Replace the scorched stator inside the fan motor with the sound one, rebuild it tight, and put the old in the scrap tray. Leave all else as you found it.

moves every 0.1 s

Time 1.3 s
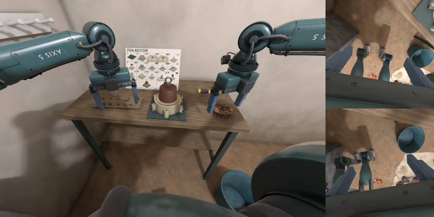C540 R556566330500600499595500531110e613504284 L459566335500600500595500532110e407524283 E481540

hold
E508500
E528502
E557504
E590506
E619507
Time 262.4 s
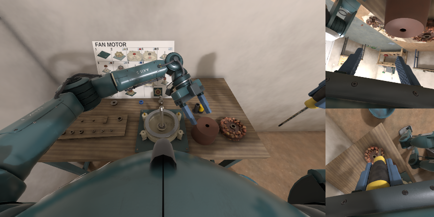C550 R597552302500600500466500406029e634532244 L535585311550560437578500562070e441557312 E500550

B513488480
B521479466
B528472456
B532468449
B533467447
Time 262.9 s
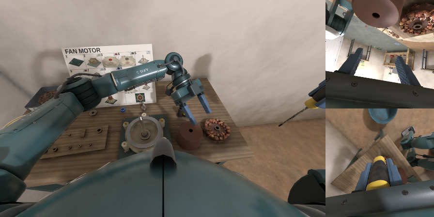C550 R597552302500600500466500406029e634532244 L535585311550560437578500562070e441557312 E500550

B530469450
B525474458
B518482470
B510491484
hold
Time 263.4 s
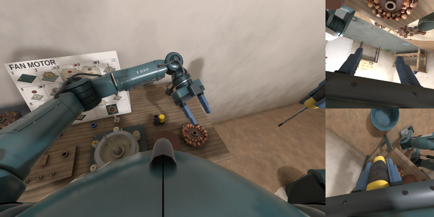C550 R597552302499600500466500406029e634532244 L535585311549560437578501562070e440557312 E500550

hold
hold
hold
hold
hold
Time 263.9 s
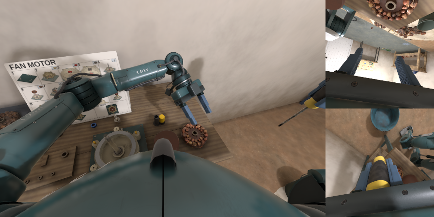C550 R597552302500600500466500406029e634532244 L535585311550560437578500562070e441557312 E500550

L500503500
L500517500
L500532500
L500541500
L500539500
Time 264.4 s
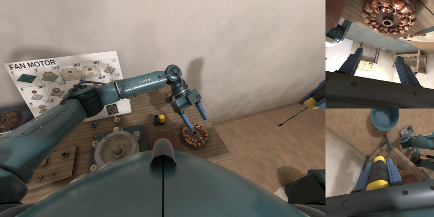C550 R597552302500600500466500406029e634532244 L535596311550560437578500562070e442562310 E500550

L500525500
hold
hold
hold
L500500500
L500501500500500500460
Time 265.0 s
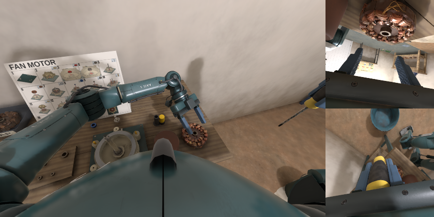C550 R597552302500600500466500406029e634532244 L535603311550560437578500562069e442565309 E500550

L501507500
L502513499
L503516499
L503515499
L501510500
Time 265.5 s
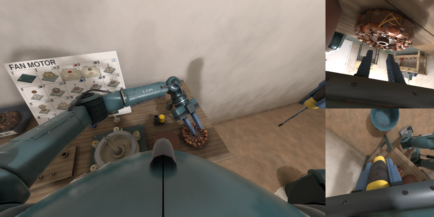C550 R597552302500600500466500406029e634532244 L536609311549560437578501562030e444568308 E500550

L500504500
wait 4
L500500499
hold
hold
hold
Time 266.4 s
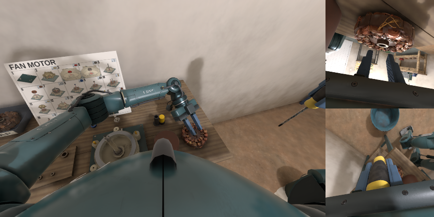C550 R597552302500600500466500406029e634532244 L536610311549560437578500562030e444568308 E500550

L500505500
L500510500
L500511500
L500509500
L500508500
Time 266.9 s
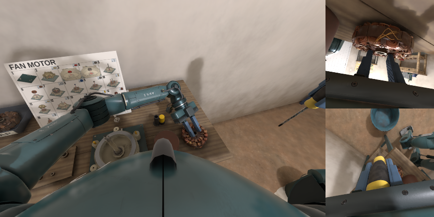C550 R597552302500600500466500406029e634532244 L536614311549560437578500562030e445570307 E500550

L500507500
L500505501
L500502500
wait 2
L499501500
L500499500500500500470
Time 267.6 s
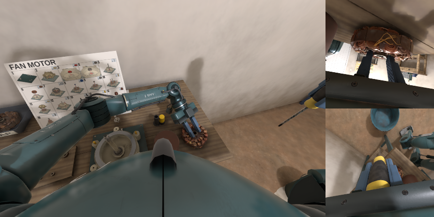C550 R597552302500600500466500406029e634532244 L536615311550560437578500562030e446571307 E500550

L500499500
hold
hold
hold
hold
L500499500501500500510
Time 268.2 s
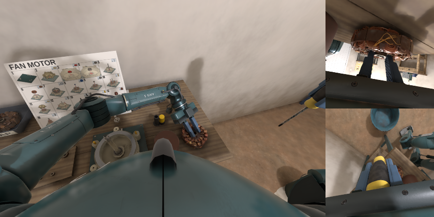C550 R597552302500600500466500406029e634532244 L536615311550560437578500562026e445571307 E500550

L500499500501500500505
L499500500500500500500
hold
hold
hold
L501500500500492500500
